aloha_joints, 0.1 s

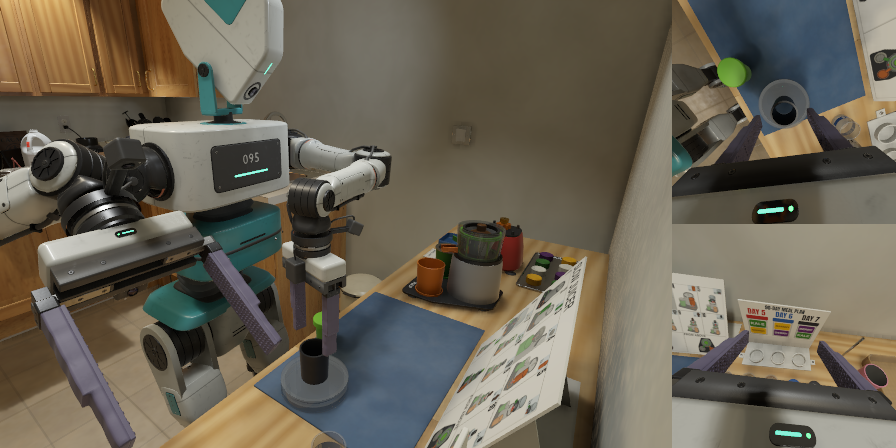R joints 2 78 18 127 -122 70 40, 518 -422 303, 82 -7 -57, -9 -100 0, 128. L joints 88 -8 -89 77 -93 91 156, 404 -117 119, 1 0 -100, 95 -32 1, 85. Torso joints 387. Base. Camera 750 -573 531, -52 79 -33, 83 55 1
[1.531, -0.135, -1.557, 1.341, -1.619, 1.580, 2.720, 0.66, 0.040, 1.367, 0.316, 2.208, -2.131, 1.216, 0.691, 1.00, 0.387, 0.000, 0.000, 0.000]

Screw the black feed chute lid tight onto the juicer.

[1.523, -0.135, -1.564, 1.341, -1.625, 1.572, 2.720, 0.66, 0.040, 1.367, 0.315, 2.208, -2.131, 1.216, 0.691, 1.00, 0.387, 0.000, 0.000, 0.000]
